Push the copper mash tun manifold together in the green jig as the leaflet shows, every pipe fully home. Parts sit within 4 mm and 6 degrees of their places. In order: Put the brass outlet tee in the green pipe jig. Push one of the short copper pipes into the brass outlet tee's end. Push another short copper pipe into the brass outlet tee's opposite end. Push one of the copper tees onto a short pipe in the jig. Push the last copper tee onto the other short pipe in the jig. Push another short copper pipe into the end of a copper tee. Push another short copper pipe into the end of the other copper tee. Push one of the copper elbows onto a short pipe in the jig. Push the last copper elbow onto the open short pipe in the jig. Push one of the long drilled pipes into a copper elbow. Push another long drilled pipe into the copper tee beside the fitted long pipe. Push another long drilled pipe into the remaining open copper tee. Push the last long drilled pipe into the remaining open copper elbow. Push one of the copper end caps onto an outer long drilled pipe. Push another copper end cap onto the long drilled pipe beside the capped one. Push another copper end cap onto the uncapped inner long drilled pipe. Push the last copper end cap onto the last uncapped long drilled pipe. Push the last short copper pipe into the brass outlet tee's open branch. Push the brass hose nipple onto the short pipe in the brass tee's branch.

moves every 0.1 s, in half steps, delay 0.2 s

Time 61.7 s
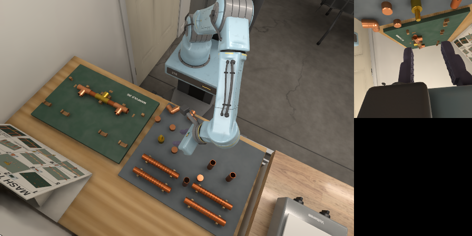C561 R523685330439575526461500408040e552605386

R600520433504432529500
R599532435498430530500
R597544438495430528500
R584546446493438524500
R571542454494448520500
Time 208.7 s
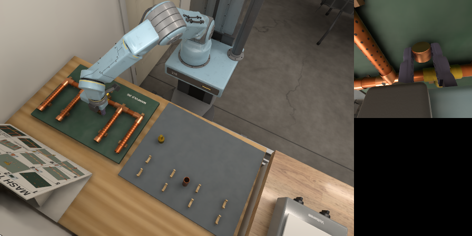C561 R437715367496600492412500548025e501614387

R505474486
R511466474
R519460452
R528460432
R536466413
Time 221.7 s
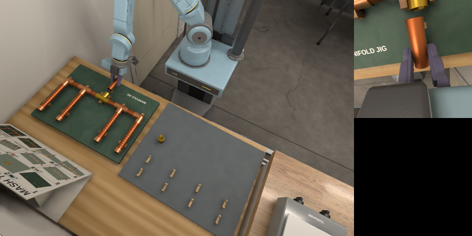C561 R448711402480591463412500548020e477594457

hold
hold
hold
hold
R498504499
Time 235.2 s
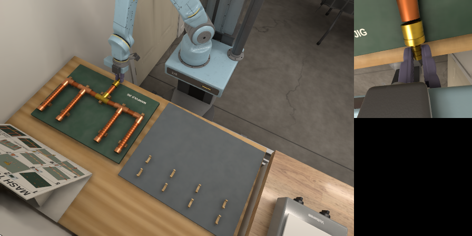C561 R450715410487596476413500549012e484591440

R494500491
R494500491500498500500
R494500491
R493500493
R495500494
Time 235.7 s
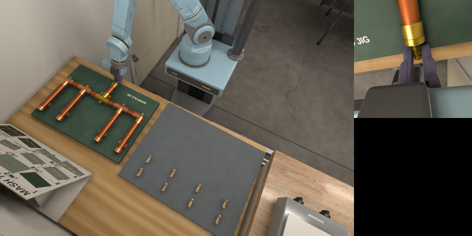C561 R449715408487596476413500548012e485592437

R496500495
R498500496
hold
hold
hold
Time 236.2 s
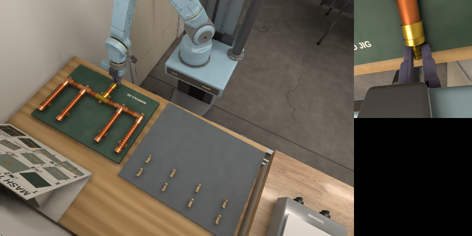C561 R448715407487596476413500549012e485592435

R500500497500498500511
hold
R500502500
hold
hold
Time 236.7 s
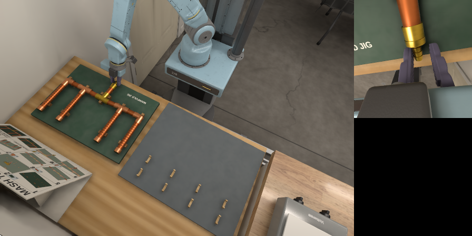C561 R448715406487596476412500548023e485592435

hold
hold
R502498501
R502488501
R499476504502502501510
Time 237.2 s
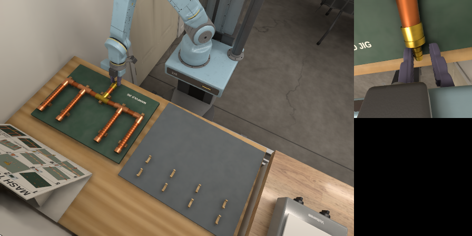C561 R448715406487596476412500548023e485592435

R488458511504500498500
R473440518508500496527e550478481
R455424530512500494500
R444418539515500493522
R439420538516500491500
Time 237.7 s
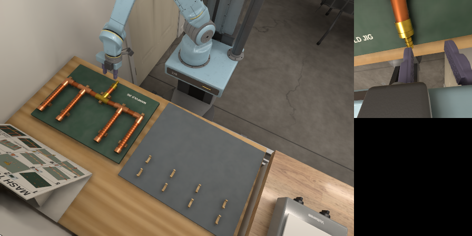C561 R443702411490598481412500548051e495587432

R447432534515500493514
R457450526511500495500
R474470516508500496500
R487486508
hold
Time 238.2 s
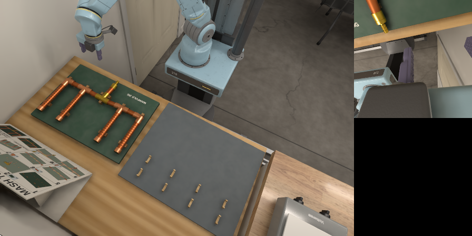C561 R430685419495600492412500548072e497586432

hold
hold
hold
hold
hold
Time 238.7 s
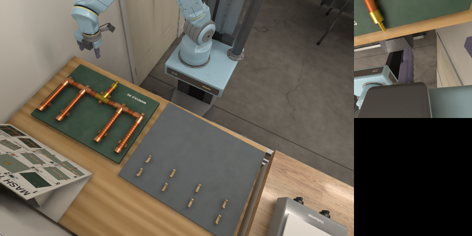C561 R430685419496600493412500548072e497586432

hold
hold
hold
hold
hold
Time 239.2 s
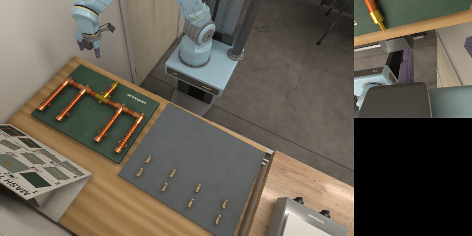C561 R430685419496600493412500548072e497586432

hold
hold
hold
hold
hold
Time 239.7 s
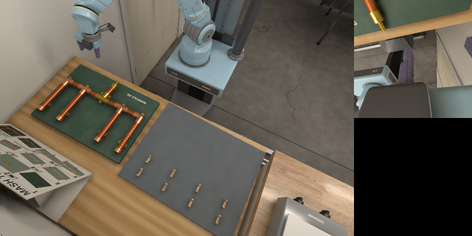C561 R430685419496600493412500548072e497586432

done
